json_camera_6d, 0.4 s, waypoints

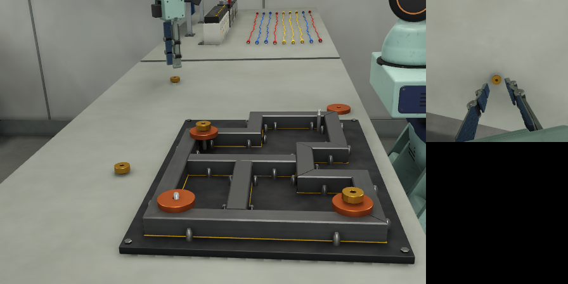R -119 -250 1530, 5 93 36, 41 31 -86, 45. Base. Camera 1251, -5 -93 -37
{"arm": {"position": [-0.119, -0.250, 1.530], "rotation": [0.911, -0.189, 0.367, 0.410, 0.311, -0.857], "gripper": 0.045}, "base": [0.000, 0.000, 0.000]}

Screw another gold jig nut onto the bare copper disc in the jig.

{"arm": {"position": [-0.118, -0.207, 1.548], "rotation": [0.911, -0.187, 0.367, 0.410, 0.326, -0.852], "gripper": 0.045}, "base": [0.000, 0.000, 0.000]}
